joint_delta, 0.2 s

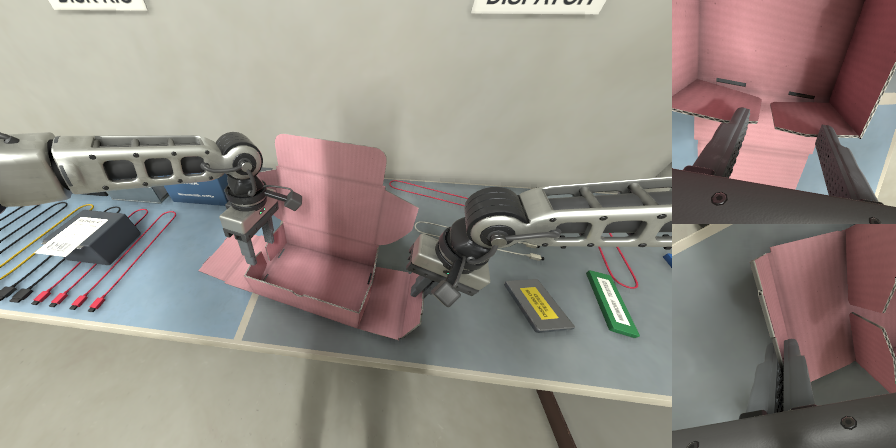R joints 96 54 -116 126 -100 59 -88, 352 -159 71, 7 19 -98, 32 92 20, 3. L joints 90 36 -103 94 -88 81 -52, 448 162 83, -8 4 -100, -94 34 9, 58. Torso joints 455. Base. Head 0 45. Camera 119 -1 481, 71 0 -70, 0 -100 0

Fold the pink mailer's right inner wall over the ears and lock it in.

R505482501492506520508497 L487495493489495489493503 T499 B500500500
